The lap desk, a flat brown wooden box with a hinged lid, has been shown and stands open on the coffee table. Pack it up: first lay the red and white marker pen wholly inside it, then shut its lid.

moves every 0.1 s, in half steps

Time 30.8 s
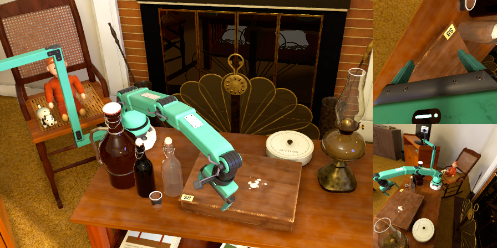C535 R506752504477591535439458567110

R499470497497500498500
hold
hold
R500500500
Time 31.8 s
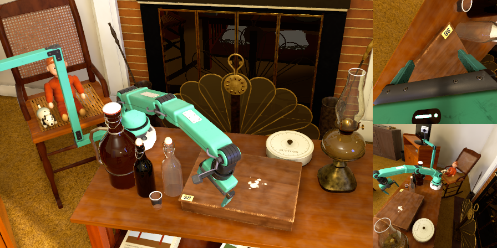C535 R506749503478591534439460568110

done
